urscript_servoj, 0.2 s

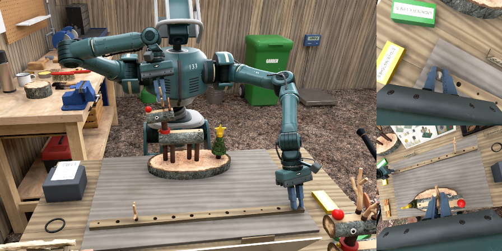R joints 124 38 -86 116 -78 89 -98, 403 -89 1181, 42 11 -90, 1 -99 -12, 7. L joints 97 36 -121 62 -89 51 -136, 665 334 892, 40 10 -91, 25 -97 0, 15. Torso joints 385. Base. Camera 1350 -120 1556, -88 12 -46, 13 99 1
servoj([2.1660, 0.6557, -1.4934, 2.0264, -1.3592, 1.5592, -1.7119]) # right
rq_move(238) # right
servoj([1.6883, 0.6242, -2.1094, 1.0743, -1.5559, 0.8833, -2.3683]) # left
rq_move(220) # left
set_torso([0.385])
set_base([0.000, 0.000, 0.0000])

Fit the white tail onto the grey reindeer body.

servoj([2.1505, 0.6586, -1.5016, 2.0510, -1.3782, 1.5450, -1.6937]) # right
rq_move(208) # right
rq_move(255) # left
